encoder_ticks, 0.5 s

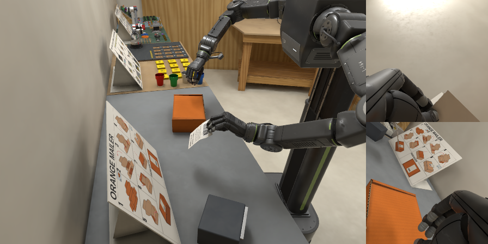R joints 75 57 -104 112 60 -21 14, 484 -122 964, 12 17 -98, 57 79 21, 10, tips 13 28 104, 18 50 105, 3 50 105, -10 51 102, -23 53 92. L joints 2 75 -55 115 -93 -55 147, 449 283 995, 85 -23 -47, -45 12 -88, 0, tips 14 -35 103, 15 -43 106, 4 -42 103, -10 -37 101, -23 -40 92. Torso joints 823. Base. Camera 531 938 1463, 1 -82 -57, -100 -1 -1
2905,2697,868,3323,2732,1814,2212,10,13,28,104,18,50,105,3,50,105,-10,51,102,-23,53,92,2076,2899,1417,3354,994,1422,3725,0,14,-35,103,15,-43,106,4,-42,103,-10,-37,101,-23,-40,92,823,0,0,2048

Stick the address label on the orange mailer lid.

2903,2696,872,3327,2723,1808,2220,10,13,28,104,18,50,105,3,51,106,-10,51,102,-23,53,92,2074,2902,1416,3353,991,1419,3731,0,15,-50,96,16,-31,101,4,-38,101,-10,-37,101,-23,-41,92,823,30,-72,2060
